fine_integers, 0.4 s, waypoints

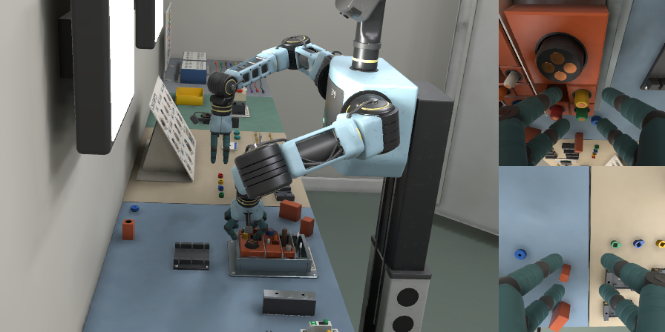R 380 -322 1051, 0 0 -100, 0 -100 0, 37, tips 19 -27 131, 19 27 131, -19 27 131, -19 -27 131. L 311 -27 951, -3 -46 -89, 100 -1 -3, 39, tips 19 28 131, 19 -28 132, -19 -21 130, -19 24 131. Base. Camera 436 1490 1722, -8 -93 -36, -100 6 6
37962,-32166,105095,31412,-64,-49,3739,1871,-2670,13062,1857,2688,13089,-1857,2658,13118,-1857,-2685,13102,31093,-2748,95063,19677,19619,-5059,3912,1862,2760,13126,1857,-2772,13165,-1857,-2058,12989,-1857,2413,13050,0,0,0

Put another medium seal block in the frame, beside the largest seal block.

34290,-30319,102831,31401,-2130,-1539,2785,1871,-2224,12962,1857,1916,12879,-1857,1844,12911,-1857,-1819,12895,31158,-2026,98255,19685,19615,-5050,3855,1862,2792,13129,1857,-2705,13158,-1857,-3091,13206,-1857,2565,13074,4,0,2
